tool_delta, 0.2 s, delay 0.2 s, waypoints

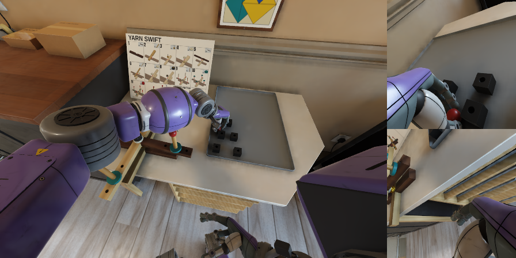R 32 488 -3, -99 15 -8, 4 66 75, 96, tips 15 -12 123, 24 106 124, 6 107 125, -10 41 66. L 110 479 373, 0 100 0, -78 0 -63, 17, tips 15 -31 124, 23 -62 125, 6 -63 125, -10 -43 56. Base. Head -18 53. Camera 500, 0 79 61, 100 0 0

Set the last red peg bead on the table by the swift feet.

R500500500501499500500t501500500i500500500m500499499r500500501 L499506468500500499485t501492498i500505499m500504498r500500500 B500500500 E503500
